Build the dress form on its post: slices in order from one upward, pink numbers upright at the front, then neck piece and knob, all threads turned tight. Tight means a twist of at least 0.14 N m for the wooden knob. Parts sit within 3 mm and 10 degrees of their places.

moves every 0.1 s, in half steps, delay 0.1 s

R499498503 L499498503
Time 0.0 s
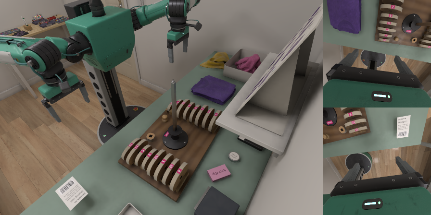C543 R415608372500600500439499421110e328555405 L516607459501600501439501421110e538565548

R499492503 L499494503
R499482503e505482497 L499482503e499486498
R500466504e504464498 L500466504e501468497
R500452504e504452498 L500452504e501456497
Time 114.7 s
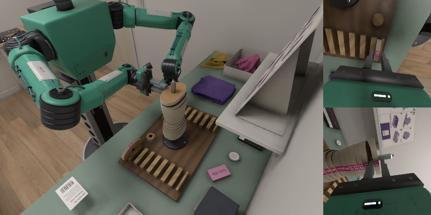C543 R499610398581501442501400500021e425582347 L506669447500600498418501558024e530594535

R435500477521500526500
R439506462521502532500
R442512461521500532500
R448520464523500531500
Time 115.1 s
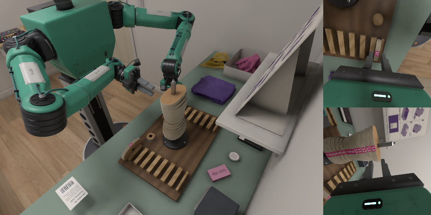C543 R486611395579523443519403487024e415580340 L506669447500600498418501558024e530594535

R452528467522500529500
R454534466521500530500
R455540465521500532500e428494472
R458542466521500532500e428494474
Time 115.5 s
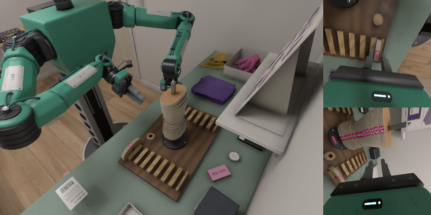C543 R475617387571549449540413472024e399580331 L506669447500600498418501558024e530594535

R458542466521500532500e427494476
R460542470523500531500
R462544471523500531500
R465548477521500530500
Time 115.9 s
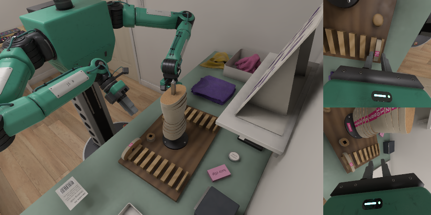C543 R467626380557571459559430459024e384579326 L506669446500600498418501558024e530594535

R469550481521500530500
R472552487521500532500
R475556489523502531500
R480558496523502531500
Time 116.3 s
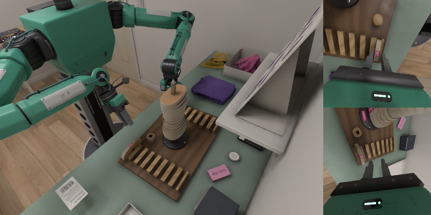C543 R460637375538588472572453450024e375580324 L505669446500600498418501558024e530594535

R484562499521500532500
R488564503521500530500e520514504
R490566507521500530500
R492566506519500527500
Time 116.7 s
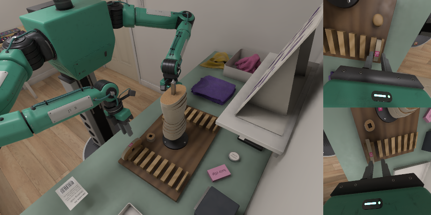C543 R457653374514598489580482443024e378585325 L505669446500600498418501558024e530594535

R492566506516500521500
R495552504510500513500
R496536502505500506500
R496518502
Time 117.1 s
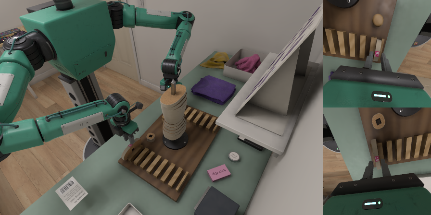C543 R456665375501600499581499442024e380589326 L506669446500600498418501558024e530594535

hold
hold
hold
hold
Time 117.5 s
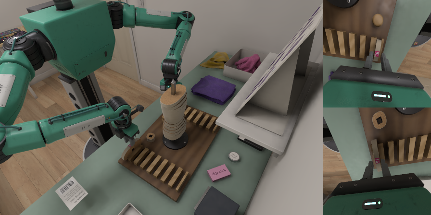C543 R456667375500600499581500442024e380591326 L506669446500600498418501558024e530594535

hold
R501498502
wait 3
R499514503
R501530502
